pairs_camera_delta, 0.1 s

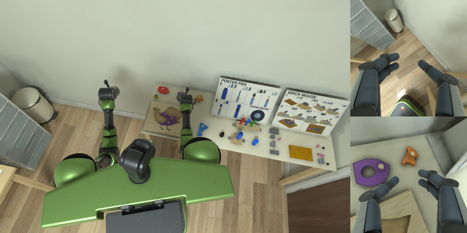R 116 -120 1583, 48 3 88, 83 30 -47, 40, tips 0 -29 145, 12 28 147, -12 28 146. L -454 -139 1390, -58 5 81, 73 -40 55, 39, tips 0 29 145, 12 -27 146, -12 -27 146. Base. Camera 2176, 4 -47 -88

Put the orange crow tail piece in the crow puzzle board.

R: position x=+46 y=-31 z=+25 rotation rx=+2.5 ry=+2.6 rz=+2.7 grip=-1 thumb thumb_x=+0 thumb_y=-1 thumb_z=+0 index index_x=+0 index_y=+0 index_z=-1 middle middle_x=+0 middle_y=+0 middle_z=+0 | L: position x=+0 y=+0 z=+0 rotation rx=+0.0 ry=-0.1 rz=+0.0 grip=+1 thumb thumb_x=+0 thumb_y=+0 thumb_z=+0 | base forward=+0 left=+0 turn_left=+0.0
